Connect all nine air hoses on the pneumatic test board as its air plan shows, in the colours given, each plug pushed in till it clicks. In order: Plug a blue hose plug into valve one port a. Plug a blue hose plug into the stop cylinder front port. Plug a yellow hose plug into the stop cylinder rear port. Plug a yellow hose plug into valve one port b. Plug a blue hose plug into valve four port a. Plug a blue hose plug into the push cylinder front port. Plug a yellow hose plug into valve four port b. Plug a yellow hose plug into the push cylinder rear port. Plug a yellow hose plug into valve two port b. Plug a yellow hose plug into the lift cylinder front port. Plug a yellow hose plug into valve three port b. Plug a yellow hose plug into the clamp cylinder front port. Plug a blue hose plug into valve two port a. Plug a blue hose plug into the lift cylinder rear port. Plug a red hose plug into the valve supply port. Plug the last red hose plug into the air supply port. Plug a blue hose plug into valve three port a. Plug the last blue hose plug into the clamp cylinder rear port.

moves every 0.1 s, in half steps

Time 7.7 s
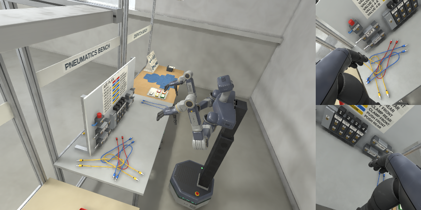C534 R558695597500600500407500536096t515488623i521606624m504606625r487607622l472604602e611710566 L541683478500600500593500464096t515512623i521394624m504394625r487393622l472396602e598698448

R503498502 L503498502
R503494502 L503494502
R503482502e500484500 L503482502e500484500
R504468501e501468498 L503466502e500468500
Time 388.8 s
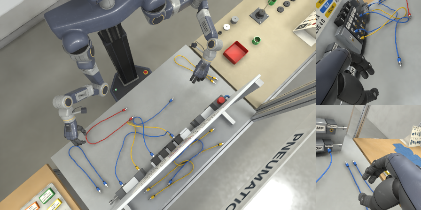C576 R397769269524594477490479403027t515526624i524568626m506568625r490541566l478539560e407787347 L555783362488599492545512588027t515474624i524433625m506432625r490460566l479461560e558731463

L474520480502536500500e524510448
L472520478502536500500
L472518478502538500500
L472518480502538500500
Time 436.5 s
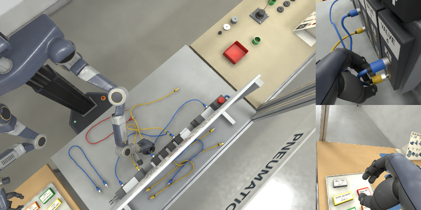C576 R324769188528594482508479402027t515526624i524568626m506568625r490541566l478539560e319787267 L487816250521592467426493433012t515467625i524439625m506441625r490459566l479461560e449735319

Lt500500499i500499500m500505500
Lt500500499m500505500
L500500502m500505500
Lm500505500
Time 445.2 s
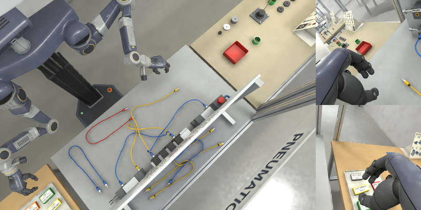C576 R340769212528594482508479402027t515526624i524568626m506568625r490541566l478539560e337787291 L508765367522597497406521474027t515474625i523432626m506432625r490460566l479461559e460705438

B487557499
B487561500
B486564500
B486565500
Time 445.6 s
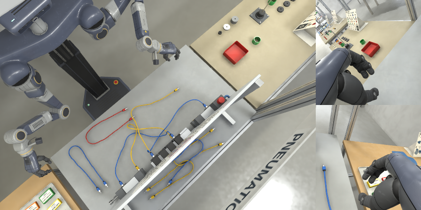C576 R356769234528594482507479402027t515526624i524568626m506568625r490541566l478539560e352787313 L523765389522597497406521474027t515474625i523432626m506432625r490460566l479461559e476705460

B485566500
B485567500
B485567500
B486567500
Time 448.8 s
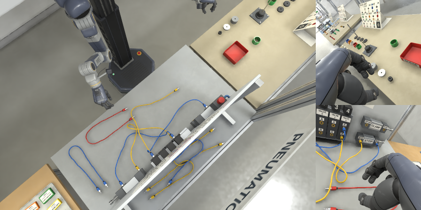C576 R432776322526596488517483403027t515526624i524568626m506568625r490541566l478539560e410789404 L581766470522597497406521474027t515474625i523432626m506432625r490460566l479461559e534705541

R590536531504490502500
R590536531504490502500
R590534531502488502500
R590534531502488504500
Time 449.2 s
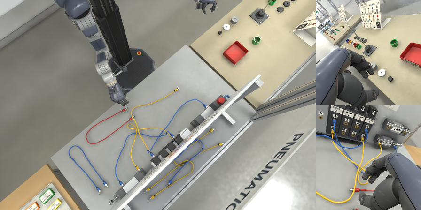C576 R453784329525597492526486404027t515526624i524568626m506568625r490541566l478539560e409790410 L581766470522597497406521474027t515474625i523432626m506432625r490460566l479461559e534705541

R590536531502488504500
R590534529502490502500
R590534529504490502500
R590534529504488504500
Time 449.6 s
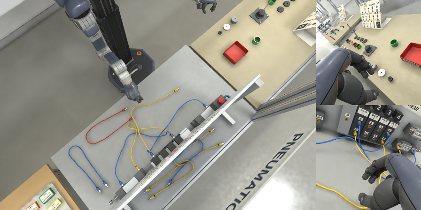C576 R473792335522597496534489407027t515526624i524568626m506568625r490541566l478539560e411790410 L581766470522597497406521474027t515474625i523432626m506432625r490460566l479461559e534705541

R590534531502488504500
R590534531502490502500
R590534531502490502500
R590534531502490504500
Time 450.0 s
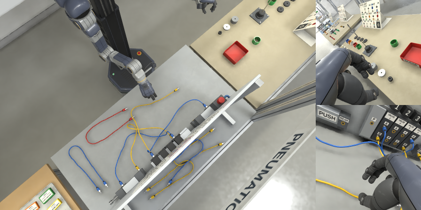C576 R494800342519598500542492410027t515526624i524568626m506568625r490541566l478539560e416789406 L581766470522597497406521474027t515474625i523432626m506432625r490460566l479461559e534705541

R588534531502488504500
R590534531502488502500
R588532529502488502500
R582530528502486504500
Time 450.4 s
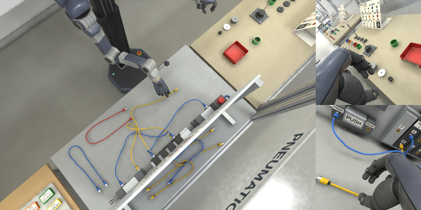C576 R514808349516599503550495414027t515526624i524568626m506568625r490541566l478539560e426785402 L581766470522597497406521474027t515474625i523432626m506432625r490460566l479461559e534705541

R570526524502488504500
R540514514502492502500
R510504504
hold
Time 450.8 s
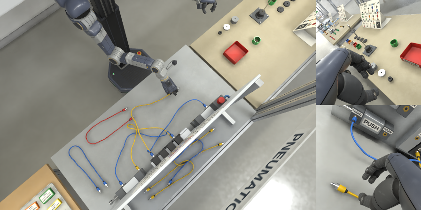C576 R524812353513599506555498417027t515526624i524568626m506568625r490541566l478539560e432782400 L582766470522598497406521474027t515474625i523432626m506432625r490460566l479461559e534705541

hold
hold
R498498500
hold
R498496500
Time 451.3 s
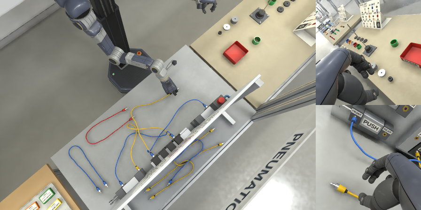C576 R524811353513599506555497417027t515526624i524568626m506568625r490541566l478539560e432782400 L581766470522597497406521474027t515474625i523432626m506432625r490460566l479461559e534705541

hold
hold
hold
R512522510500498500500
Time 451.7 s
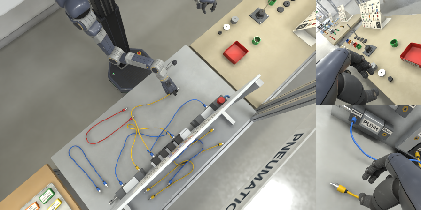C576 R524812353513599506555497417027t515526624i524568626m506568625r490541566l478539560e432782400 L581766470522597497406521474027t515474625i523432626m506432625r490460566l479461559e534705541

R528546520500496500500
R532556522500494500500
R526554518498494498500
R514548512
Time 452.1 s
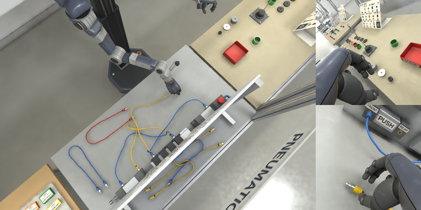C576 R531822357513599506559497419027t515526624i524568626m506568625r490541566l478539560e434782400 L582766470522598497406521474027t515474625i523432626m506432625r490460566l479461559e534705541

R504540506
R500530504
R498520502
R498510500
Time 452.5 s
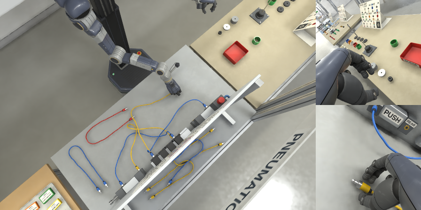C576 R532830357513599506559497419027t515526624i524568626m506568625r490541566l478539560e434782401 L581766470522597497406521474027t515474625i523432626m506432625r490460566l479461559e534705541

R498502500
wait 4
R496500500
hold
hold
Rt500504501i500494500m500496501
R496500500
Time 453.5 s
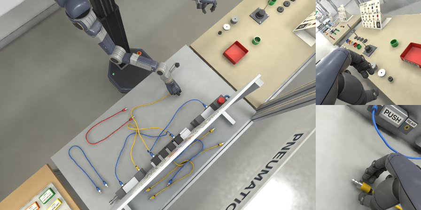C576 R532830357513599505559497419023t515527625i524565626m506567625r490541566l478539560e434782401 L581766470522597497406521474027t515474625i523432626m506432625r490460566l479461559e534705541

Rt500505500i500494500m500495500
Rt500506500i500494500m500494500
Rt500506500i500494500m500494500
Ri500494500m500495500
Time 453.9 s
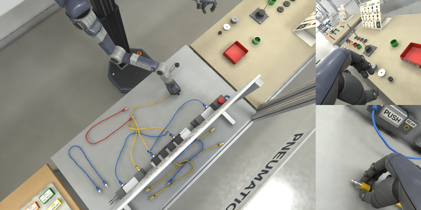C576 R532830357513599505559496419013t515532625i524559626m506561626r490541566l478539560e434782401 L581766470522597497406521474027t515474625i523432626m506432625r490460566l479461559e534705541

Rt500500499i500499499m500494499
Rt501509497i499494498m500497498
R496496500t502519493i498490496m499493496r500500497l501500498
R492482500t503528489i497487495m499490495
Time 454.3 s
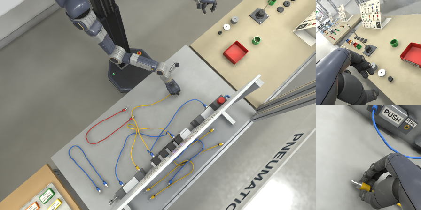C576 R531830357513599506559497419010t515533624i524558626m506559625r490541564l479539559e434782401 L581766470522598497406521474027t515474625i523432626m506432625r490460566l479461559e534705541

R490462496i497486495m499489495r500500497l501500497
R488440492r500500497l501500497
R486434490i498486494
R490458494r500500497l500500498
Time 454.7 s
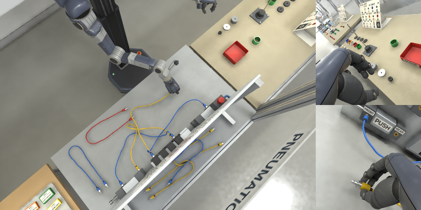C576 R529819356513599505559497419009t514534624i524558626m506559625r490541561l479539555e433782401 L581766470522597497406521474027t515474625i523432626m506432625r490460566l479461559e534705541

Rt503524491r500500497l500500498
Rt503518494i497490496m500492496l500500498
Rr500501497l500501498
Rl500501498
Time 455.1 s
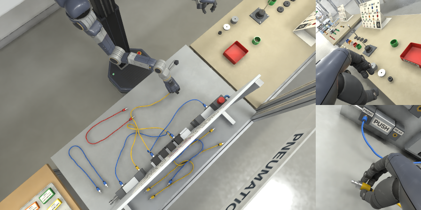C576 R529818356513599506559497419010t514534624i524558626m506559625r490541558l479540553e433782400 L581766470522598497406521474027t515474625i523432626m506432625r490460566l479461559e534705541

R492494506
R476480524
R460468540r499501499l500501499
R454464546
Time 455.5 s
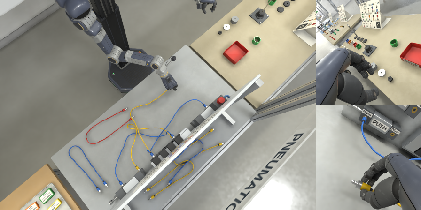C576 R524813362513599505559496419010t514534624i523558626m506559625r490542557l478541551e429784403 L581766470522598497406521474027t515474625i523432626m506432625r490460566l479461559e534705541

R454464548t504522493i498488496m499490496
R456464548t504524491i498487495m499489495r500501499
R462470542t504525490i498486495m499488495
R478484524i497485494m500488494
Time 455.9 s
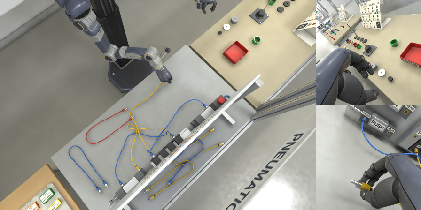C576 R515806371514599505559496419009t515535624i524558626m505560625r490543556l478541551e423787407 L581766470522597497406521474027t515474625i523432626m506432625r490460566l479461559e534705541

R492494506
Rt503517494i498489496m500491496
Ri498489496
B501500500
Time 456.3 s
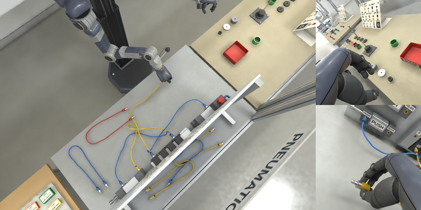C576 R515806371513599506559497419009t515534624i524558626m506560625r490543556l478541551e422787408 L581766470522598497406521474027t515474625i523432626m506432625r490460566l479461559e534705541

B508500500
B519501500
B530502500
R504506494502500502500 B539503500
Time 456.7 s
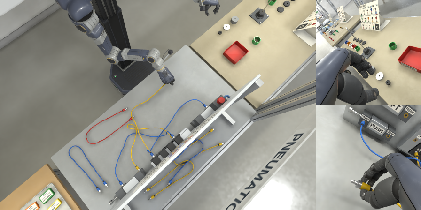C576 R521805365513599505559496419009t515534624i524558626m506560625r490543556l478541551e428787402 L587765464522597497406521474027t515474625i523432626m506432625r490460566l479461559e539705536

B546503500
B551503500
B553503501
B551503501
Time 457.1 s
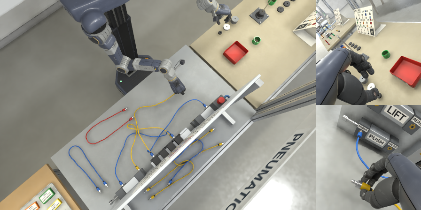C576 R539806349513599506559498419009t515534624i524558626m506560625r490543556l478541551e444787387 L605766448522598497406520474027t515474625i523432626m506432625r490460566l479461559e555705521

B546503500
B540503500
B532502500
B521501500
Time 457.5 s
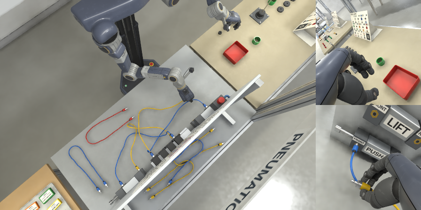C576 R550806337512599506559498419009t515534624i524558626m506560625r490543556l478541551e456787375 L616766436522598497406520474027t515474625i523432626m506432625r490460566l479461559e567705509

B510501500
hold
hold
hold
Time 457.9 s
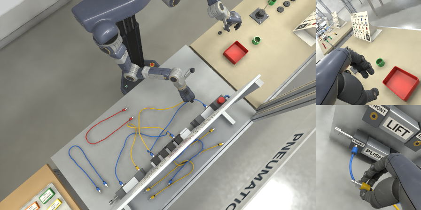C576 R550806338513599506559497419009t515534624i524558626m506560625r490543556l478541551e458787373 L616765437522597497406521474027t515474625i523432626m506432625r490460566l479461559e569705507

hold
hold
R500500496
hold
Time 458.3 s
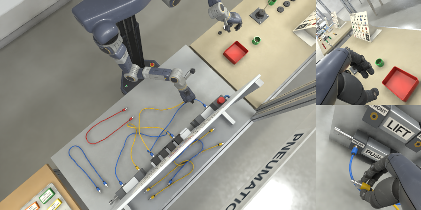C576 R551806337513599506559498419009t515534624i524558626m506560625r490543556l478541551e458787373 L617766436522598497406520474027t515474625i523432626m506432625r490460566l479461559e569705506

hold
hold
hold
R494498490504514498500
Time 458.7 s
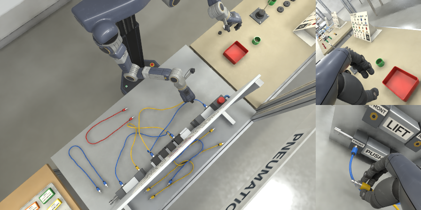C576 R551806337513599506559497419009t515534624i524558626m506560625r490543556l478541551e458787373 L617766436522597497406521474027t515474625i523432626m506432625r490460566l479461559e569705507

R490494482506530498500
R488494482506534498500
R488494482506534496500
R488492480508536496500
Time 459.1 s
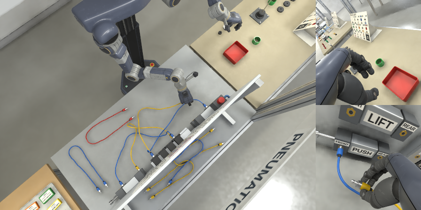C576 R549805332517598507535501406009t515534624i524558626m506560625r490543556l478541551e460787373 L617766436522597497406521474027t515474625i523432626m506432625r490460566l479461559e569705507

R488492480508536496500
R488494482506534494500
R488496482504534494500
R488496482504534496500
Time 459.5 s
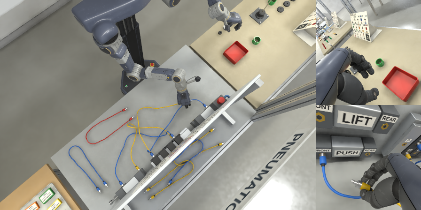C576 R547804329523597507512504401009t515534624i524558626m506560625r490543556l478541551e463786373 L617766436522597497406521474027t515474625i523432626m506432625r490460566l479461559e569705507

R488496482506534494500
R488498482504534494500
R486500482504534494500
R488502484504534494500
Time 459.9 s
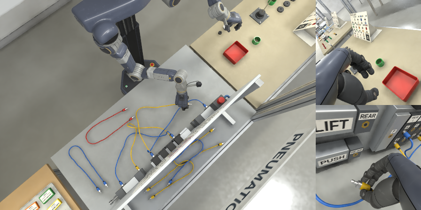C576 R545804324529596503483508402009t515534624i524558626m506560625r490543556l478541551e466785372 L617766436522597497406521474027t515474625i523432626m506432625r490460566l479461559e569705507

R488504484504534494500
R488506482502534494500
R488506482502534492500
R488506484502536492500
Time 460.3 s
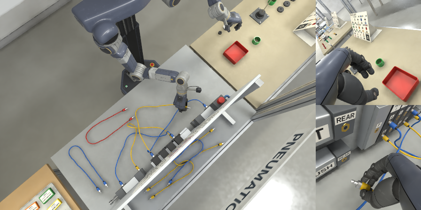C576 R544805321533594498462511408009t515534624i524558626m506560625r490543556l478541551e468784372 L617766436522597497406521474027t515474625i523432626m506432625r490460566l479461559e569705507

R488506484502536492500
R490508482500534492500
R492512482500534494500
R498524478500534494500
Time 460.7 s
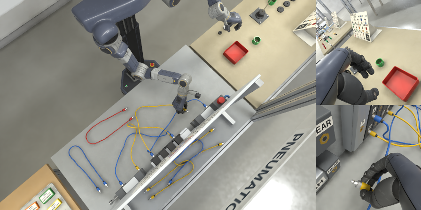C576 R542808316537592487437515424009t515534624i524558626m506560625r490543556l478541551e471782372 L617766436522597497406521474027t515474625i523432626m506432625r490460566l479461559e569705507

R506538474500530492500
R510544476500522494500
R512540480500516496500t502519493i498487495m500490495
R508522488t502522492i497486494m500488494
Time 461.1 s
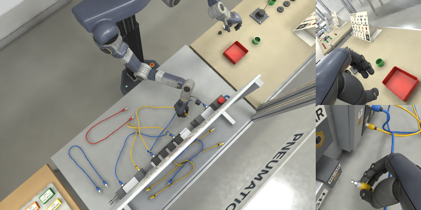C576 R545817311538591481426517434009t515534624i524558626m506560625r490543556l478541551e475780371 L617766436522597497406521474027t515474625i523432626m506432625r490460566l479461559e569705507

Rt503524491i497485494m499487494
Rt503521492i497487495m499489494
Rt503517494i498490496m499491495
R498498498502500500500
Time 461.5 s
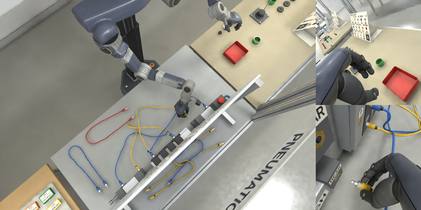C576 R545817310538591482427517434009t514534624i523558626m506559625r490543556l478541551e476780371 L617766436522597497406521474027t515474625i523432626m506432625r490460566l479461559e569705507

R510496486508498506500m500491496
R522494474514496512500
R522492474510498510500
R514496482t503519494i499489496
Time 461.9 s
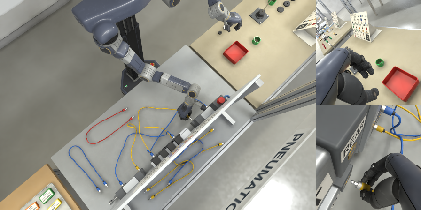C576 R549816306532594489426517435009t514534624i523557625m507559625r490543556l478541551e483774366 L617766436522598497406521474027t515474625i523432626m506432625r490460566l479461559e569705507

R508498488t504520493m499490496
R504496492
R500496496t503518494i498490496m499491496
R500498498
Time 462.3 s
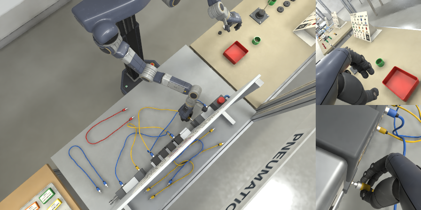C576 R550816304532594489426517435009t514534624i525557625m506559625r490543556l478541551e485772365 L617766436522597497406521474027t515474625i523432626m506432625r490460566l479461559e569705507

Rt504519493m500490495
Rt505522492i497488496m500489495
Rt505525490i497487495m499487494
R500494500
R502492500
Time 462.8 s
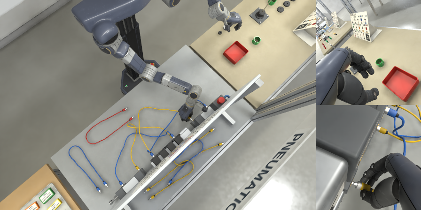C576 R550816304532594489426517435009t514534624i524557626m506559625r490543556l478541551e485772365 L617766436522597497406521474027t515474625i523432626m506432625r490460566l479461559e569705507

R504490498t506525490
R504488496
R508490492
R512492488
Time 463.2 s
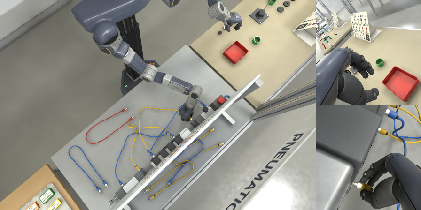C576 R551815304532594489426517435009t514534624i524557626m506559625r490543556l478541551e486770364 L617766436522597497406521474027t515474625i523432626m506432625r490460566l479461559e569705507

R512492490
hold
Rt507525490i496486494m500488494
hold
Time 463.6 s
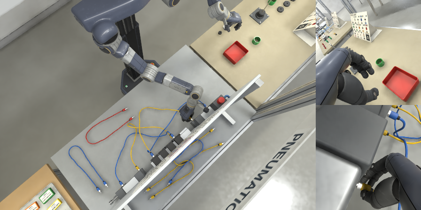C576 R552815304531594489426517435009t513534624i524557626m506559625r490543556l478541551e487769364 L617766436522597497406521474027t515474625i523432626m506432625r490460566l479461559e569705507

hold
hold
hold
R498498498t504513496i500493497m500494497
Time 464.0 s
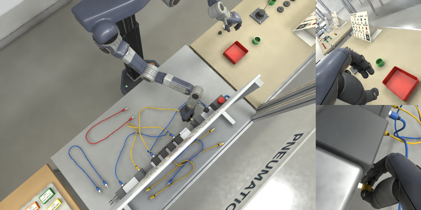C576 R552815303531594489426517435009t513534624i522557626m506559624r490543556l478541551e487769364 L617766436522597497406521474027t515474625i523432626m506432625r490460566l479461559e569705507

R492500504t499500500i500499500m500499500
R488504510496500496500t500499500i500502500m500502500
R486506514492502492500t499498500i499503500m500503500
R482506518490502490500t500497500i499504500m500504500
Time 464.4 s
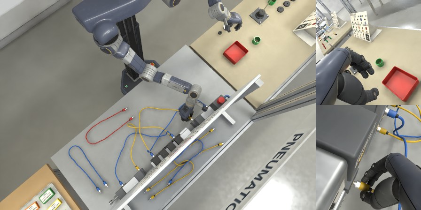C576 R551816305535593486426517435013t513531625i522560626m506560624r490543556l478541551e483773366 L617766436522598497406520474027t515474625i523432626m506432625r490460566l479461559e569705507

R482502516490502492500t500494500i500508500m500506501r500499502l500499501
Rt501495500i501506500r500497503l501497503
R496500502t502497500r500498506l501498505
Ri501501500r500499504
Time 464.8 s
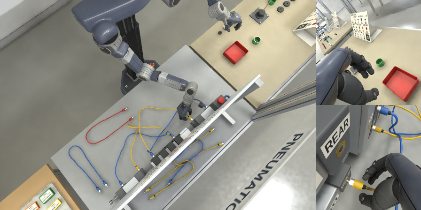C576 R549816307538591481426517434025t514526625i523567626m506566625r490540559l479539554e480776368 L617766436522597497406521474027t515474625i523432626m506432625r490460566l479461559e569705507

R498502500500500498500r500500503
Rr500500502l500500502
Rt500501500r500500502
Rt500505500i501495500m500496500r500500504l500500503
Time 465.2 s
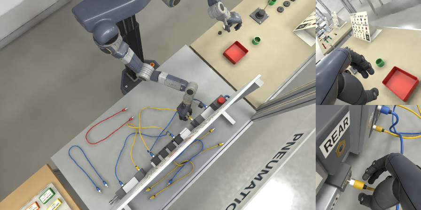C576 R549816307538590481427518434025t515526625i523567626m506566625r490540563l479539557e479777368 L617766436522598497406521474027t515474625i523432626m506432625r490460566l479461559e569705507

Rt500506500i501494500m500495500
Rt500506500i500494500m500495500
Rt500505500i500493500m500495500
Rt500505500i500493500m500495500
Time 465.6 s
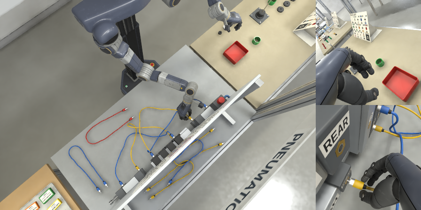C576 R549816307538590481427518434012t515533625i524560626m506561625r490540566l478539559e479777368 L617766436522597497406521474027t515474625i523432626m506432625r490460566l479461559e569705507

Rt500505500i500493500m500495500
Rt500500499i499498499m500494500
Rm500494500
Rt501503499i499497498m500497499
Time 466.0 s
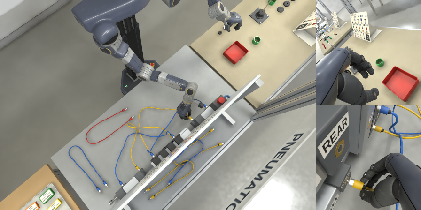C576 R549816307538590481427518434007t515534625i524557626m506555626r490540566l478539559e479777368 L617766436522597497406521474027t515474625i523432626m506432625r490460566l479461559e569705507

Rt502515496i499489497m499496497r500500499l500500499
Rt503527491i497484495m499492494r500500497l501500497
Rt505534485i495479492m499488493
R500496500m499488493r500500497
